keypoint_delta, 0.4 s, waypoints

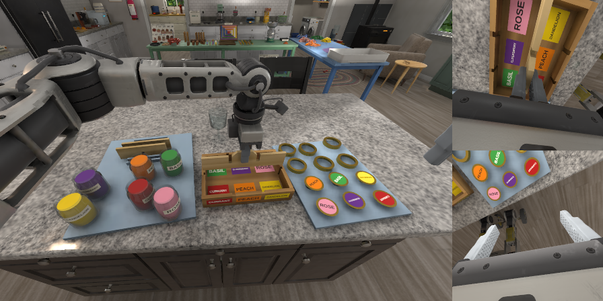R 375 178 178, 0 100 0, 99 0 -16, 110. L 49 326 340, 0 100 0, 10 0 -99, 8. Base. Head 9 42. Camera 426, 0 67 75, 100 0 0

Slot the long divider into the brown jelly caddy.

R500500500 L501504498501499508503499494 B500500500 E501500
